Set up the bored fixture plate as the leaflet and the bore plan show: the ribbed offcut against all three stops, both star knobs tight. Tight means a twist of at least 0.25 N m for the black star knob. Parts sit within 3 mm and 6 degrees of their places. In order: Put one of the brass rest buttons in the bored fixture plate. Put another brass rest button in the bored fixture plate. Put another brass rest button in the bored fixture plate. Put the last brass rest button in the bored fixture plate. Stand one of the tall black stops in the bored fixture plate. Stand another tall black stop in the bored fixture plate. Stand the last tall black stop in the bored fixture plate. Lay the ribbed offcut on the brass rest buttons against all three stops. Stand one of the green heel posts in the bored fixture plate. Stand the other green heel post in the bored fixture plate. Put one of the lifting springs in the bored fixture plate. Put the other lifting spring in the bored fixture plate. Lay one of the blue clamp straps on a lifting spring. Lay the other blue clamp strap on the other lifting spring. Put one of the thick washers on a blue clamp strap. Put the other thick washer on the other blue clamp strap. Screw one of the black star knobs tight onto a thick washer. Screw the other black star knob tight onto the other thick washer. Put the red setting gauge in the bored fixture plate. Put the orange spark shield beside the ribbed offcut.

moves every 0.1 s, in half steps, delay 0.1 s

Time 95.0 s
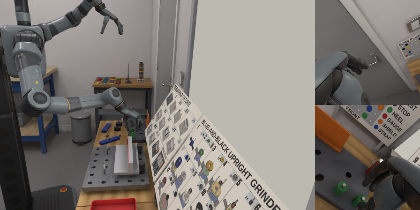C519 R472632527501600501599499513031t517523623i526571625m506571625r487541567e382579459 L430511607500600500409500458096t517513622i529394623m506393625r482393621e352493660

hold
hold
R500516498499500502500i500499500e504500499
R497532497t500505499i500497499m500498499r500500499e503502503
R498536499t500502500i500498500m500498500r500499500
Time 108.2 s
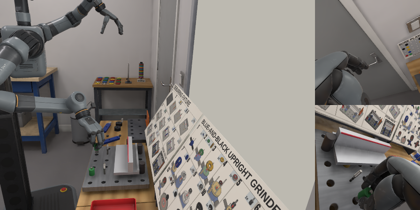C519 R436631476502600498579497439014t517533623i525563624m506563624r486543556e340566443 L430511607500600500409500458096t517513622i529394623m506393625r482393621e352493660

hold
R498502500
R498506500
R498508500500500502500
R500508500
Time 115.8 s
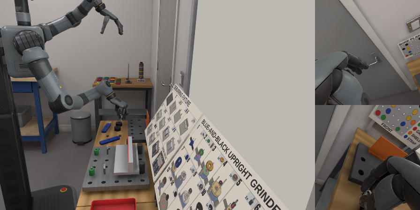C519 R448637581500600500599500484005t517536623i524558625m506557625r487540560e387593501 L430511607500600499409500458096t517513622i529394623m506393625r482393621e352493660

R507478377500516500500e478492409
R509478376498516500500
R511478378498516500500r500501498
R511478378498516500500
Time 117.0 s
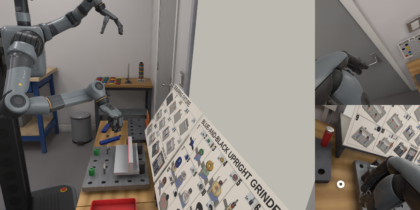C519 R453623498500600500586501449005t517536623i524558625m506557625r486542556e360576450 L430510607500600500409500458096t517513622i529394623m506393625r482393621e352493660

R502488376498516499500e453464466
R502488376498516499500e456466472
R502488374498516500500e461470477
R504488375500516500500e467474481
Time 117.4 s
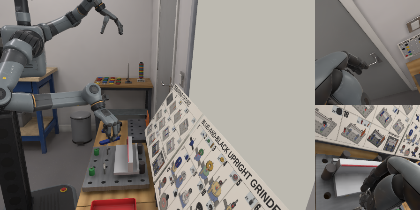C519 R453621475500600500581500441005t517536623i524558625m506557625r486542556e353570445 L430511607500600500409500458096t517513622i529394623m506393625r482393621e352493660

R504492382500516500500e474478486
R503496388498514499500e483482490
R503508411498512499500e490490494
R502520440500508500500
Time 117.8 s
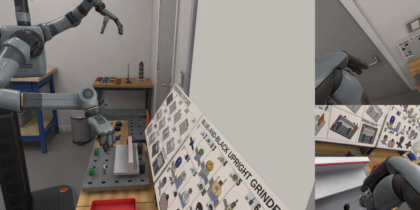C519 R453620449500600500573500432005t517536623i524558625m506557625r486542556e347565441 L430511607500600500409500458096t517513622i529394623m506393625r482393621e352493660

R503518468500504500500
R501508489
hold
hold
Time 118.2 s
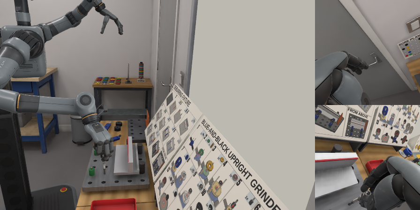C519 R454623440500600501571501429005t517536623i524558625m506557625r486542556e347565441 L430511607500600500409500458096t517513622i529394623m506393625r482393621e352493660

R498500500
hold
hold
hold
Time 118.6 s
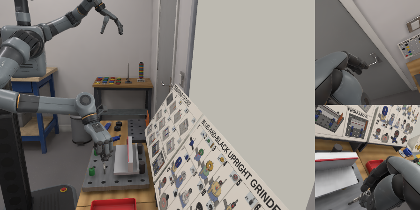C519 R454623440500600500571500429005t517536623i524558625m506557625r486542556e346565441 L430510607500600500409500458096t517513622i529394623m506393625r482393621e352493660

hold
R498502500
R498506500
R499508502
R500510502
R500510500
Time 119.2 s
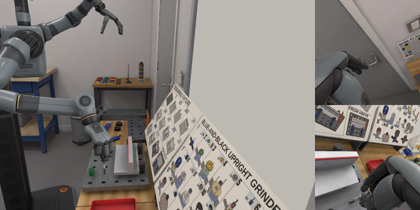C519 R453624441500600500571500429005t517536623i524558625m506557625r486542556e346566442 L430511607500600500409500458096t517513622i529394623m506393625r482393621e352493660

R500510498
R500510500
R500510500
R498510500
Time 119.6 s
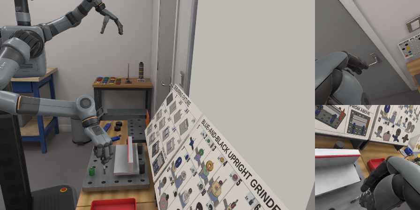C519 R454626440500600500571500429005t517536623i524558625m506557625r486542556e346566442 L430511607500600500409500458096t517513622i529394623m506393625r482393621e352493660

R498510500
R500510500
R500512500
R500510500
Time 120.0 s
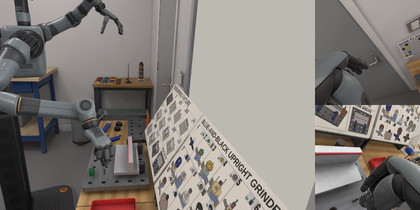C519 R454629440500600500571500429005t517536623i524558625m506557625r486542556e347567443 L430511607500600500409500458096t517513622i529394623m506393625r482393621e352493660

R500510500
R498510500
R498510500
R500510500
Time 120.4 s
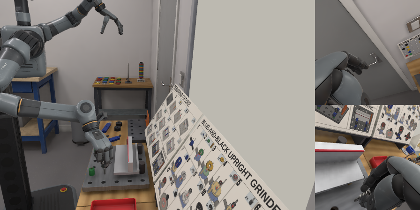C519 R454631440500600500571500429005t517536623i524558625m506557625r486542556e347568443 L430511607500600500409500458096t517513622i529394623m506393625r482393621e352493660

R500510500
R500510500
R498510500t500509497r500501500
R498510500
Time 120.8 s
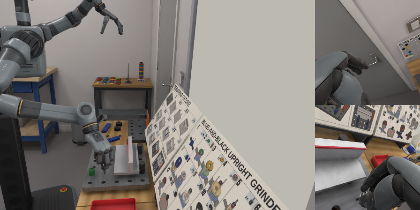C519 R454633441500600500571500429005t517536623i524558625m506557625r486542556e347569444 L430511607500600500409500458096t517513622i529394623m506393625r482393621e352493660

R500510500
R500512500
R500510500
R498510500
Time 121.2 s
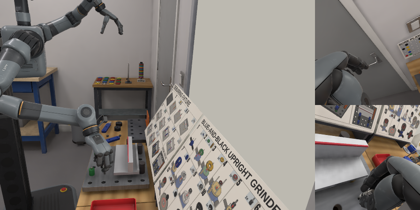C519 R454636440500600500571500429005t516535623i524557624m506557625r486543556e347570445 L430511607500600500409500458096t517513622i529394623m506393625r482393621e352493660

R498510500e502498500
R500510500
hold
hold
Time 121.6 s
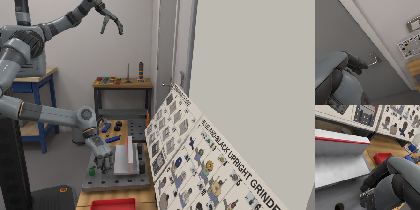C519 R454638440500600500571500429005t516535623i524557624m506557625r486543556e348570445 L430510607500600500409500458096t517513622i529394623m506393625r482393621e352493660

hold
hold
Rt501507498i500496499m500496498
R498498500t500502500i500499500m500499500
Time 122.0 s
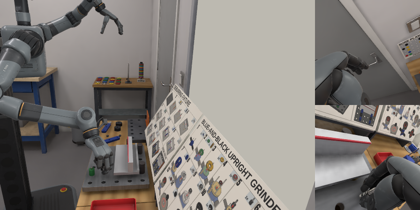C519 R454638440500600500571500429005t516535623i524557624m506557625r486543556e348570445 L430511607500600500409500458096t517513622i529394623m506393625r482393621e352493660

R498496500t500499500i500501500m500501500
R500492500t500499500i500501500m500501500
R500476500t500498500i500502500m500502500
R500458500t500498500i500502500m500502500
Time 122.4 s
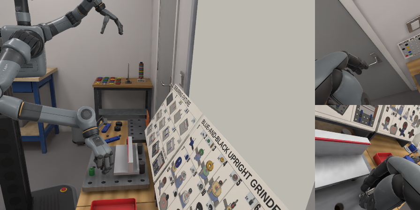C519 R454637441500600501571500429009t516534623i525559625m506559625r486543556e347570445 L430511607500600500409500458096t517513622i529394623m506393625r482393621e352493660

R498448500t500495500i501506500m500507500r500499502
R499448506r500498506
R503452530499492502500t501497500m500504500r500497506e507482486
R509460560497482505500r500498506e515484486
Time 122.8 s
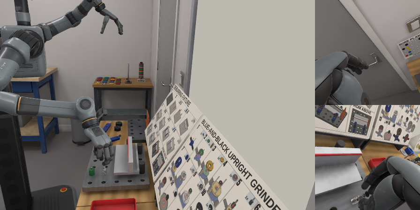C519 R453626442500600500571500430019t516529623i525565625m506565625r487541560e346567443 L430510607500600500409500458096t517513622i529394623m506393625r482393621e352493660

R512474592498474507500r500499505e529492491
R516484616498468509500e543500498
R520486623498464509500e554502501
R524486624498466509500e565504505
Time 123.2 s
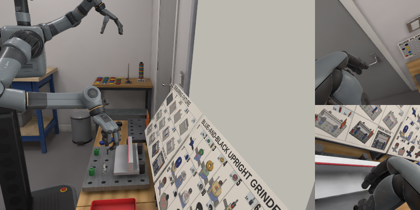C519 R456620462495600497584503446020t517529623i525565625m506565625r487540566e352565441 L430510607500600500409500458096t517513622i529394623m506393625r482393621e352493660

R524486624498466509500r500500501
R526484623498466507500
R532486620498468507500
R539486618496468507500
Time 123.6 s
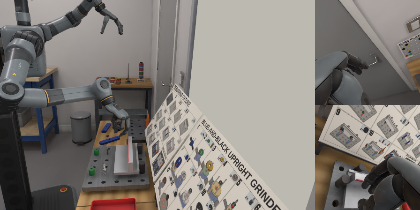C519 R462617489491599493595507469020t517529623i525565625m506565625r487540567e367567443 L430511607500600500409500458096t517513622i529394623m506393625r482393621e352493660

R547490616496466507500
R555494614495464505500
R566498607495464505500
R576500601495464505500
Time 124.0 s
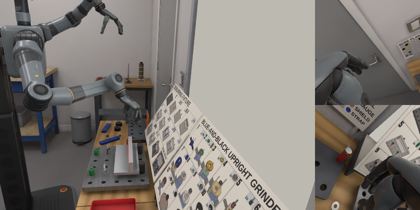C519 R473615513489598485599511494020t517529623i525565625m506565625r487540567e388570454 L430511607500600500409500458096t517513622i529394623m506393625r482393621e352493660

R589502587495464505500
R604502569495464503500
R615504542496466501500
R618510518496470501500
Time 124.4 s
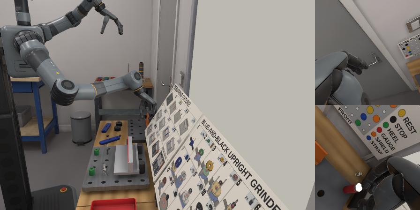C519 R493615530489597477597515520020t517529623i525565625m506565625r487540567e407569471 L430511607500600500409500458096t517513622i529394623m506393625r482393621e352493660

R606530503496474501500
R584548498498480500500
R550558496500488498500
R522554497
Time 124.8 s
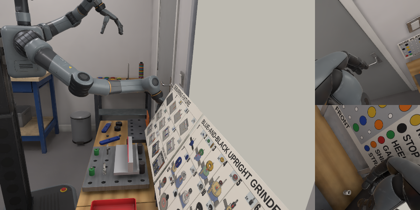C519 R515624531492596472591518537020t517529623i525565625m506565625r487540567e419564489 L430511607500600500409500458096t517513622i529394623m506393625r482393621e352493660

R505534497
hold
hold
hold
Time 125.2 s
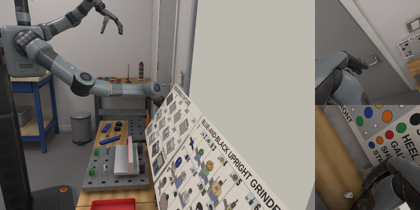C519 R516628531493596473591517537020t517529623i525565625m506565625r487540567e419565491 L430510607500600500409500458096t517513622i529394623m506393625r482393621e352493660

R498526500
R499548502
R499556502500500502500
R500552500
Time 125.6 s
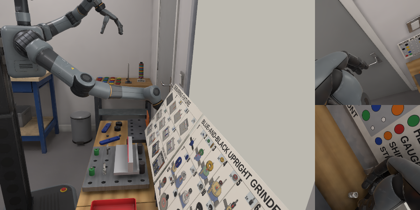C519 R516634531493596473591517537020t517529623i525565625m506565625r487540567e419566493 L430511607500600500409500458096t517513622i529394623m506393625r482393621e352493660

R498550500
R498540500
R500522498
hold
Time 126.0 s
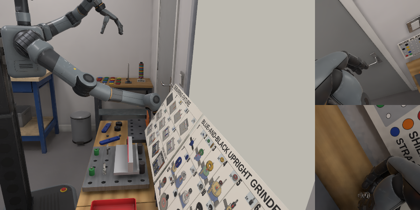C519 R516644532492596473591518537020t517529623i525565625m506565625r487540567e419568499 L430511607500600500409500458096t517513622i529394623m506393625r482393621e352493660

hold
hold
Rt500502501i500496500m500496500
Rt500504501i499494500m500494500
Rt500505500i499494499m500494499
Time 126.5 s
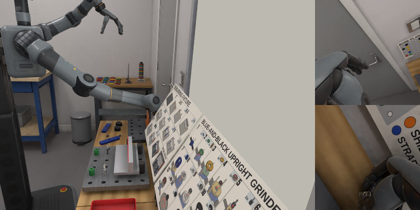C519 R516644531493596473591517537018t517529624i525564625m506563625r487540567e419568500 L430511607500600500409500458096t517513622i529394623m506393625r482393621e352493660

Rt500506499i499493499m500494499
Rt500506500i499494500m500494500
Rt500501500m500498500
Rt500503499i500500499m500499499
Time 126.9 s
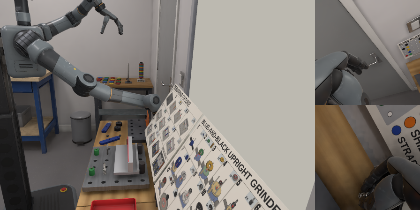C519 R516644531493596473591517537008t517533625i524557625m506557625r487540567e419568500 L430511607500600500409500458096t517513622i529394623m506393625r482393621e352493660

Rt501509497i500499499m500498498r500501498
Rt502514495i500497498m500496497r500500497
Rt501512496m500495497
Ri500494498m500493498r500500497
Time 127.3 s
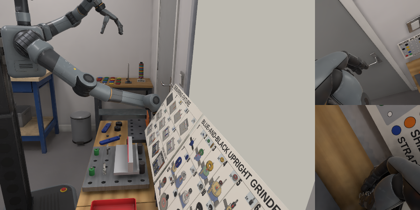C519 R516644531493596473591517537005t517536623i524558625m506558624r487540565e419568500 L430511607500600500409500458096t517513622i529394623m506393625r482393621e352493660

Rm500493497r500500497
Rr500500497
Rm500493497r500500497
hold
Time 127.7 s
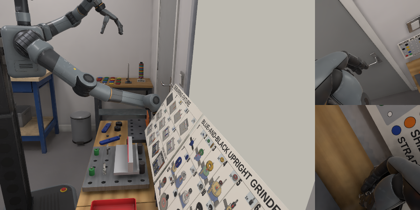C519 R516644531493596473591517537005t517536623i524557624m506558624r487540561e419568500 L430511607500600500409500458096t517513622i529394623m506393625r482393621e352493660

R500496500r500501497
R498480500
R498458500
R494432501500502500500r500501499e503488452
